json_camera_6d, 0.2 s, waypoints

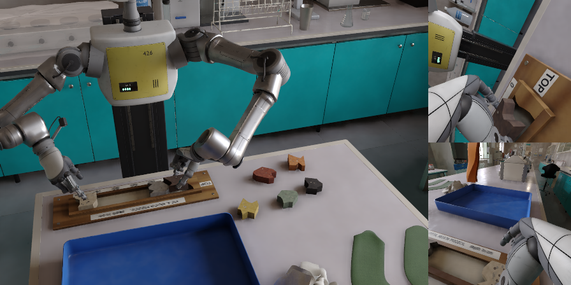R -410 133 1328, 46 61 64, 29 58 -76, 56, tips 11 2 134, 16 100 136, 7 47 80, -11 44 71. L -123 124 1434, -49 82 29, 30 47 -83, 35, tips 13 -14 134, 17 -80 135, 7 -49 68, -11 -46 60. Base. Camera 1799, 0 -83 -56
{"right": {"position": [-0.410, 0.133, 1.328], "rotation": [0.837, -0.539, -0.090, 0.290, 0.577, -0.764], "gripper": 0.056, "thumb": [0.011, 0.002, 0.134], "index": [0.016, 0.100, 0.136], "middle": [0.007, 0.047, 0.080], "ring": [-0.011, 0.044, 0.071]}, "left": {"position": [-0.123, 0.124, 1.434], "rotation": [0.818, 0.317, 0.480, 0.305, 0.470, -0.829], "gripper": 0.035, "thumb": [0.013, -0.014, 0.134], "index": [0.017, -0.080, 0.135], "middle": [0.007, -0.049, 0.068], "ring": [-0.011, -0.046, 0.060]}, "base": [0.000, 0.000, 0.000]}

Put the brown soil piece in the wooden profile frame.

{"right": {"position": [-0.410, 0.134, 1.328], "rotation": [0.838, -0.538, -0.091, 0.289, 0.580, -0.762], "gripper": 0.056, "thumb": [0.011, 0.002, 0.134], "index": [0.016, 0.100, 0.136], "middle": [0.007, 0.047, 0.079], "ring": [-0.011, 0.044, 0.071]}, "left": {"position": [-0.129, 0.133, 1.434], "rotation": [0.809, 0.293, 0.509, 0.305, 0.532, -0.790], "gripper": 0.019, "thumb": [0.014, -0.037, 0.130], "index": [0.018, -0.060, 0.130], "middle": [0.007, -0.049, 0.068], "ring": [-0.011, -0.045, 0.061]}, "base": [0.000, 0.000, 0.000]}
